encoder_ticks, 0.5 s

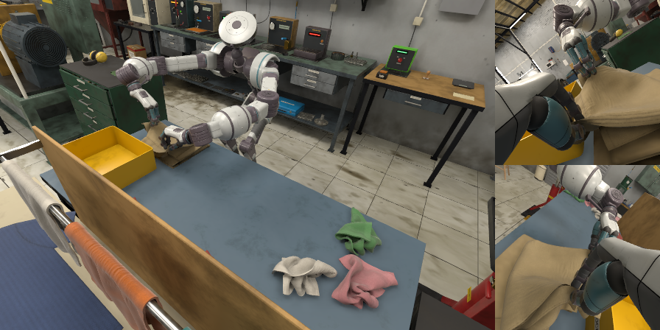R joints 127 21 -77 62 112 -72 -45, 906 37 162, 1 6 -100, 10 99 6, 2, tips 22 49 151, 28 71 154, 6 72 154. L joints -55 143 91 47 152 -72 -81, 961 228 118, 8 -46 -89, -16 87 -46, 1, tips 23 -50 151, 30 -72 154, 6 -70 154. Torso joints 268. Base. Camera 1586 1126 825, -65 -45 -61, -60 80 5
3498,2282,1173,2750,3323,1224,1536,2,22,49,151,28,71,154,6,72,154,1427,3673,3084,2580,3782,1229,1123,1,23,-50,151,30,-72,154,6,-70,154,268,0,0,2048

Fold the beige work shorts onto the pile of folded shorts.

3493,2276,1174,2720,3308,1236,1538,0,24,72,142,29,52,146,6,63,150,1426,3690,3085,2546,3783,1215,1115,0,24,-73,141,29,-54,147,6,-63,150,268,0,0,2048
